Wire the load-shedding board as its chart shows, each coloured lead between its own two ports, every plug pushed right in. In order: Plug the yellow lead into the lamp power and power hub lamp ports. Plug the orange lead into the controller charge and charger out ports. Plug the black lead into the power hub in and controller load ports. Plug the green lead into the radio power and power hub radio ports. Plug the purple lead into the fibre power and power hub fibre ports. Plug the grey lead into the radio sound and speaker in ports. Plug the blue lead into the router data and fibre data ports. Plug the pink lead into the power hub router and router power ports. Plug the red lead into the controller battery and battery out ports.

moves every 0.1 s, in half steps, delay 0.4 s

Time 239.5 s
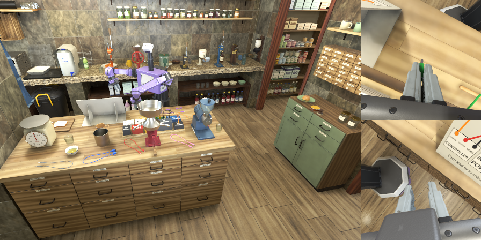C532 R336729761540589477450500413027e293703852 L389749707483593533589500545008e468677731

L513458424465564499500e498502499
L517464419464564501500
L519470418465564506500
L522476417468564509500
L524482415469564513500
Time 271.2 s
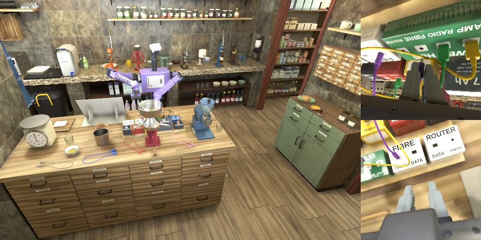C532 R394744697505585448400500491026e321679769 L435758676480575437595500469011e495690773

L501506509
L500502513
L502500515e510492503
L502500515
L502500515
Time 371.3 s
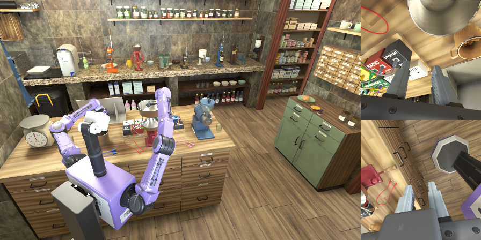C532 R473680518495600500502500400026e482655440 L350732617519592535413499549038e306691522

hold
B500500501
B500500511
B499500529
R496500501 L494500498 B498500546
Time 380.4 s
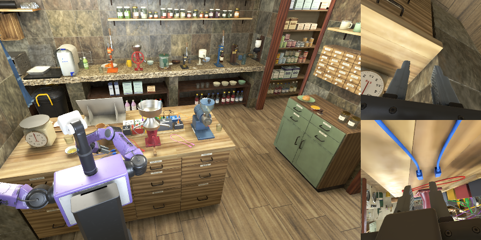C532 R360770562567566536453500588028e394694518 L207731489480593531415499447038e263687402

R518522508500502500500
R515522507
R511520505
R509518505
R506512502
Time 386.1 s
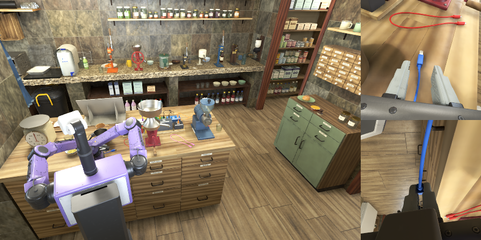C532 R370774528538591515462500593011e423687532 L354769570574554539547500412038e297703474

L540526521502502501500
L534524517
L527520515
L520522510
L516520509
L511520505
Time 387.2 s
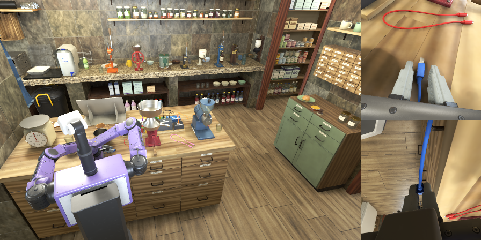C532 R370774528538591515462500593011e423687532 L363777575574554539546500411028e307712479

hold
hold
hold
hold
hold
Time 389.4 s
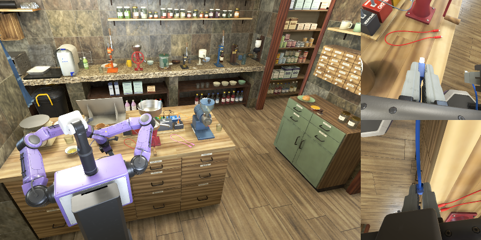C532 R380756530523596513449501586011e447679530 L355730559568566532542500409011e300673464

L439504408486512531500
L448522425487512529500
L458530441488510526500
L473524464492508518500
L487514481495504511500
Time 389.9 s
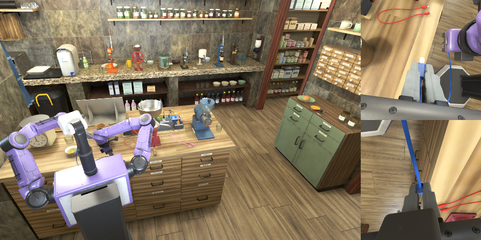C532 R380756530523596514448501585011e447679530 L342719539555581522536501407011e299658447

hold
hold
hold
hold
L500500500
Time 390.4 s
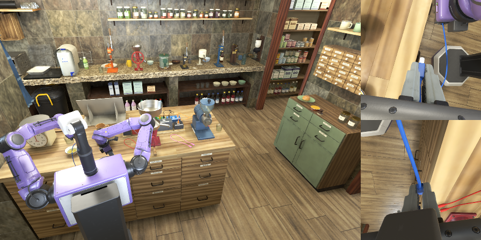C532 R380756530523596514448501585011e447679530 L336723530544589514531500405011e300654441

B500500499
B500500495
B500500489
B500500483
B500500478
R504500501 B500500473
L502500501 B500500468
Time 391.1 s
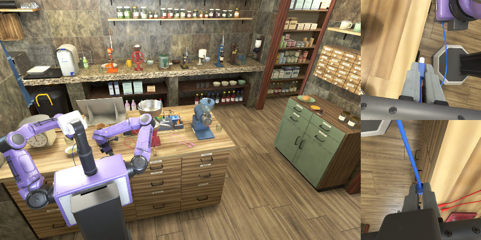C532 R381756530524596513449501586011e448679530 L336723530544589513530500405011e300654442

B500500463
B500500458
B500500453
B500500449
B500500444
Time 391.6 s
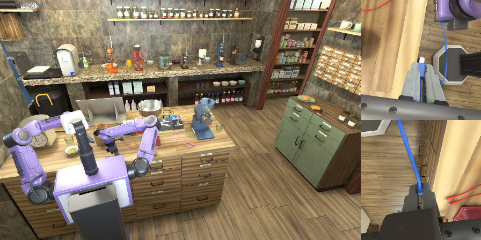C532 R392756531525596511457501591011e457679525 L347723535545589509520500402011e303654450

B500500440
B500500436
L502500501 B500500433
B500500429
B500500426
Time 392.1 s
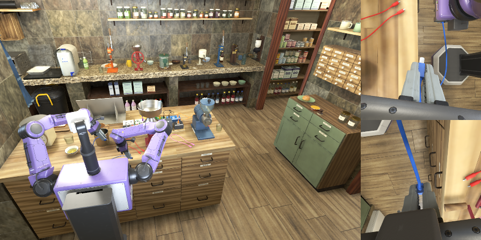C532 R412756530526596506475501597011e475679512 L370723542546589500501500400011e309654466

R503500499 L503498499 B500500424
B500500421
B500500419
R501498498 B500500417
B500500416
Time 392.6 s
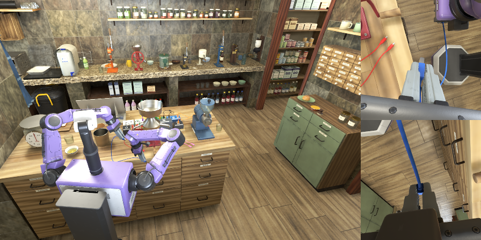C532 R440756521527596499502501600011e495679488 L402723544544589488475499403011e323654486

B500500414
B500500413
B500500413
B500500413
B500500413
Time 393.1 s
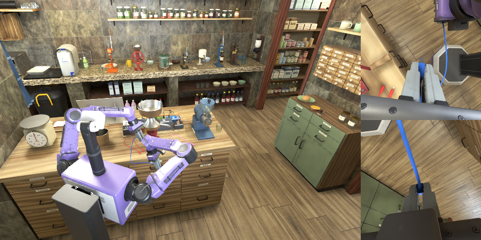C532 R468756502525596491532501595011e510679454 L439723536539589475447499415011e346654505

B500500414
B500500415
B500500416
B500500418
B500500420
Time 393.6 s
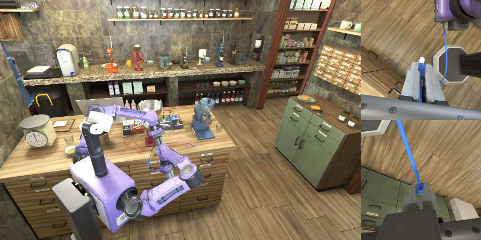C532 R488756477522596484558501581011e514679415 L470723518530589465424499435011e375654516

B500500422
B500500425
B500500428
B500500432
L497500501 B500500435
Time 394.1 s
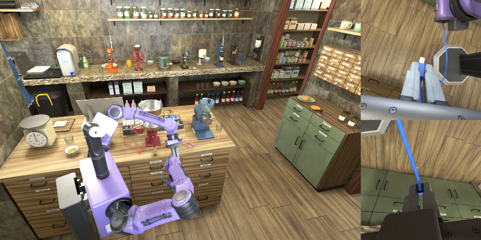C532 R501756442515596478582501557011e506679378 L498723487516589457407499464011e405654517

R499500502 B500500439
B500500443
B500500448
B500500452
B500500456
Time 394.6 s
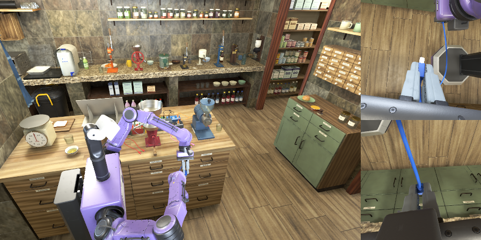C532 R503756414509596475594501534011e491679350 L511723458505589454401500489011e430654511

B500500461
L499500502 B500500467
B500500472
B500500477
R499500502 B500500482
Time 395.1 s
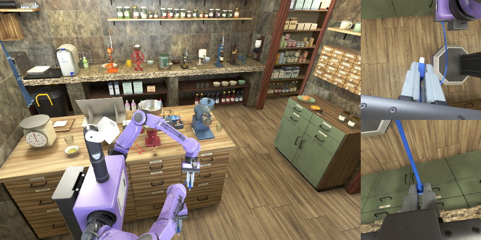C532 R500756396504596473599500517011e475679333 L515723438497589454400500506011e446654503

R501500504 L499500502 B500500488
B500500493
R499498502 B501500498
B504500501
B508500503
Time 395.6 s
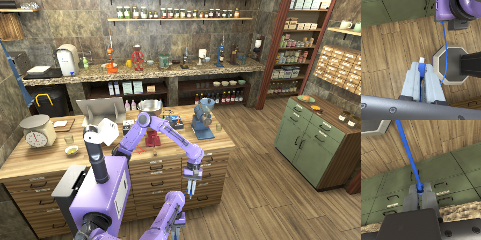C532 R496756385501596473600500507011e466679326 L516723425492589455401500517011e454654497

L502500501 B512500504
B517500505
B522500507
B526500508
B530501509
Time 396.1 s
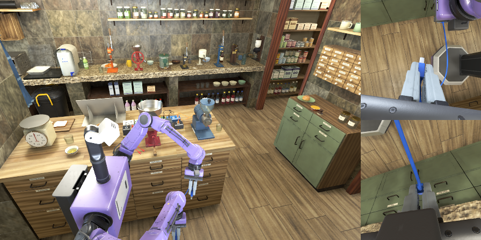C532 R497756385501596473600500506011e467679325 L517723425492589455401500517011e456654497

B534501509
B539501509
B542501509
B546501511
B550501512
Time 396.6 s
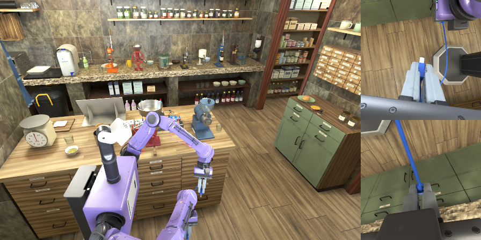C532 R513756388502596473600500510011e481679327 L532723429493589455401500514011e466654498

L502500501 B553501513
B556501514
B559501515
B562501516
B564501517
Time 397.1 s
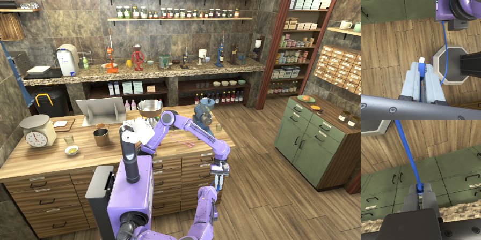C532 R539756393503596473599500514011e509679331 L556723434495589454400500510011e487654501

B566501518
B568501518
B571501519
B572501520
B573502520
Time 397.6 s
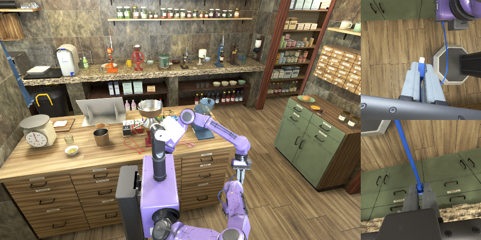C532 R574756402505596474598500520011e547679338 L588723445498589454400500503011e514654507

R501500503 L499500502 B575502520
B576501519
B576501519
B575502521
B576502521
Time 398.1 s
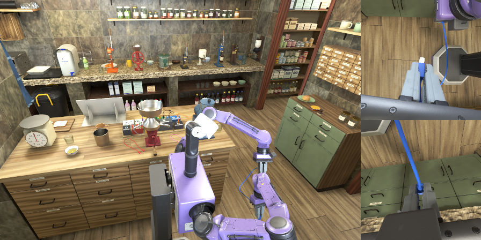C532 R614756416507596474596500527011e591679350 L625723460502589454400500496011e546654516

B576501519
B575501519
B574502520
B573502520
B571501518
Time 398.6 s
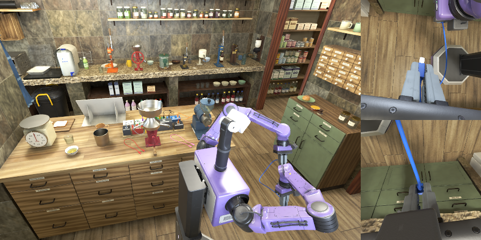C532 R655756434509596475594500534011e637679366 L662723478505589454401500488011e579654528

R498500499 B570501517
B568501519
B566501519
L500500500 B563501517
B561501516
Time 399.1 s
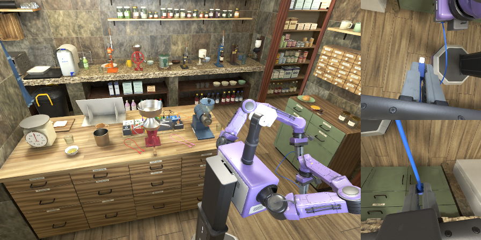C532 R693756454511596475591501541011e680679385 L697723498508589455402500481011e611654542

B558501515
B555501515
B552501514
B549501512
B545501511
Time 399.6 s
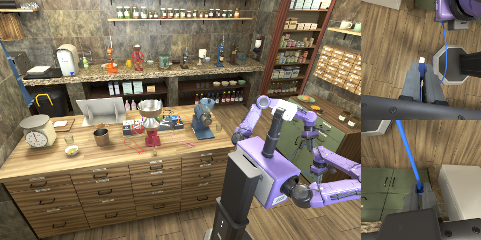C532 R725756474512596476588501547011e718679404 L727723518511589455403499475011e638654557

B541501510
B537501509
B533501508
B529501507
B524500505
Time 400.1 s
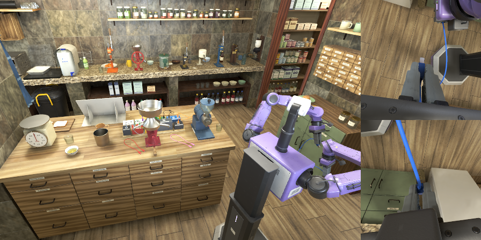C532 R749756490513596477586501552011e746679421 L748723535513589456405499470011e658654569

B520500503
B516500504
B512500504
B507500503
hold
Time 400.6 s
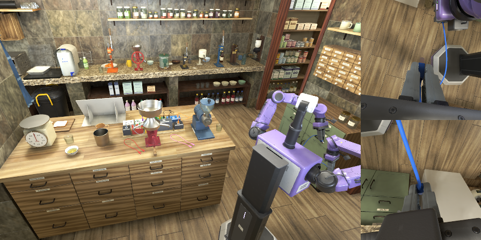C532 R762756501514596477584501554011e763679433 L761723545515589456406499467011e671654578

B502500503
B505500505
B509500507
B512500509
B515500511
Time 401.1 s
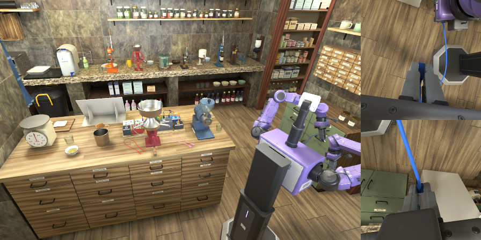C532 R766756503514596477584501554011e768679436 L764723548515589456406499467011e675654580

B519501512
B523501514
B526501515
B529501517
B533501519
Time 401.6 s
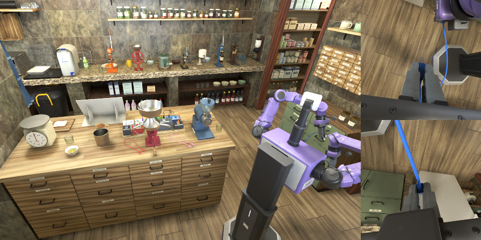C532 R771756510515596478582501557011e774679442 L767723555517589457407500463011e676654583

B536501522
L499500502 B539501524
R499500502 B542501527
B545501529
B547501532
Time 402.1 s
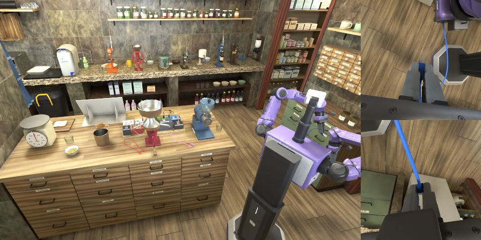C532 R782756526517596479578500563011e790679457 L775723570520589458410500457011e682654592

B550502533
B553502536
B556502536
B558502538
B560502540
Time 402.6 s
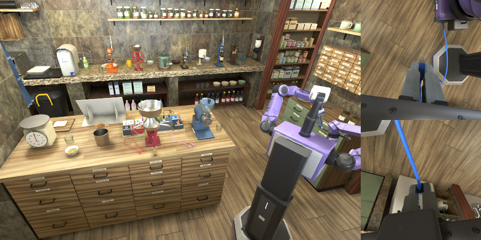C532 R796756549519596481571500570011e812679484 L785723592524589461415500448011e691654606

R499500502 B562502541
B564503543
B566503545
B568503545
B569503545
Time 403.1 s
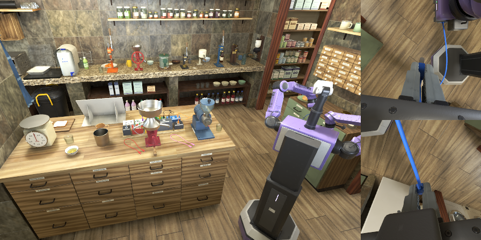C532 R813756588521596484559500581011e836679522 L795723629530589465424500435011e699654626

L499500502 B571503547
B572503548
L497500501 B573504549
B574504550
B575504549
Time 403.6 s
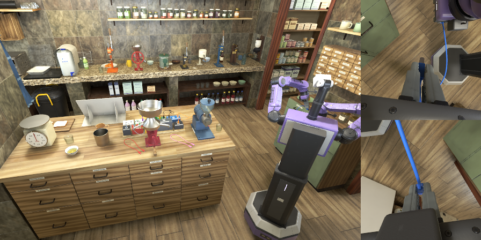C532 R823756634524596488544501590011e858679572 L799723671535589470436500423011e705654650

B576504549
B577504550
B577504549
B576504549
B576504549
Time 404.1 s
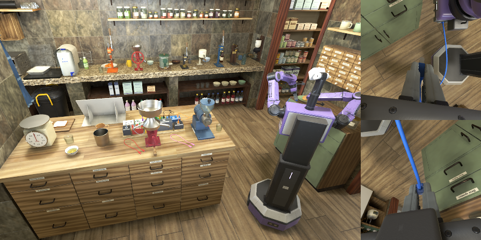C532 R826756685526596492526501597011e871679630 L794723716540589478452500412011e706654678

B577504549
B576503549
B575503548
B575503549
B575503549
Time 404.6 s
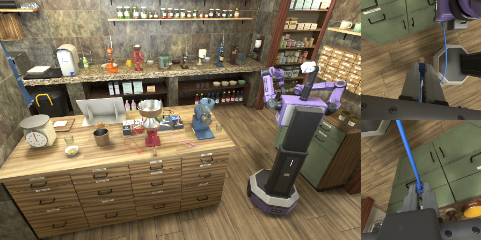C532 R818756737527596498507501600011e874679692 L781723762544589486470500404011e702654707

B574503548
B572503548
B571503547
B569503546
B568503545
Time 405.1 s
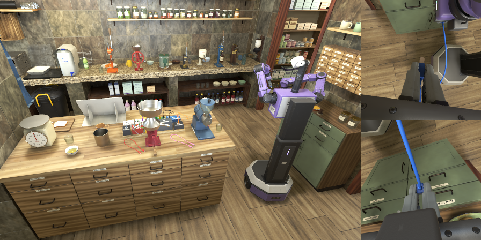C532 R802756785527596503488501599011e864679752 L761723803546589495489500401011e693654734

B566503544
B565503542
B563503541
B560503539
B558502537
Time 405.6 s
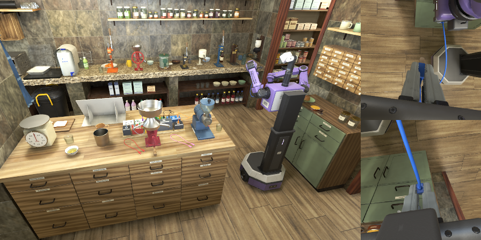C532 R780756823526596507472501596011e845679806 L737723834546589502505500400011e680654758

B556502535
B553502535
B551502533
B548502530
B545501528
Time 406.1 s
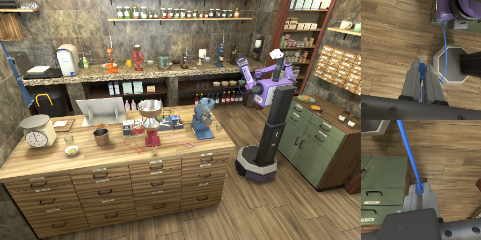C532 R751756859524596511456501590011e821679850 L706723863545589510522500402011e665654776

B542501525
B540501524
B536501523
B533501520
B530501518
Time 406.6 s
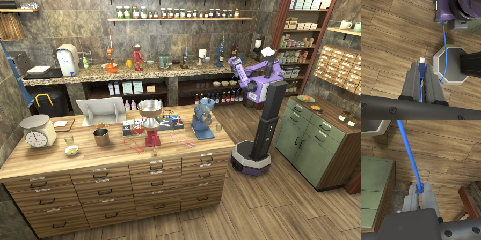C532 R728756880523596514446501584011e796679882 L683723878544589515533499406011e651654788

R503498499 L503498499 B527500515
B523500513
B520500512
B516500511
B513500509
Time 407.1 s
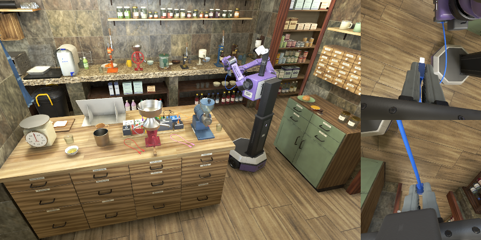C532 R708756895522596516438501579011e776679903 L664723888542589519542499409011e640654796

B510500507
B506500505
B502500504
B502500504
B505500506
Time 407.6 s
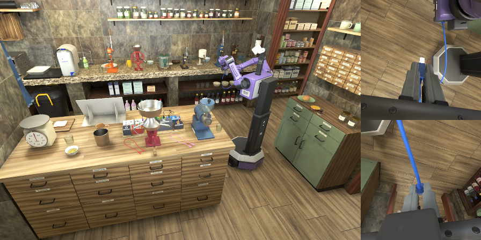C532 R698756902521596517435501576011e765679913 L654723894541589521546500411011e634654801

L500500500 B510500508
B515500510
B519500512
B523500515
B528500518
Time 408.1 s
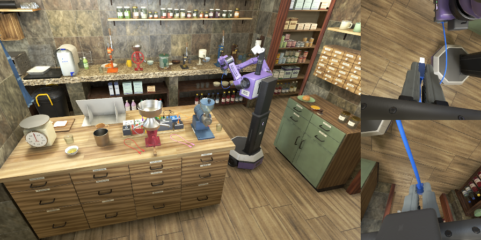C532 R696756903520596518434500575011e762679915 L652722895540589522547500412011e633654802

B532501520
B536501523
L496502501 B540501525
B543501528
B547501532
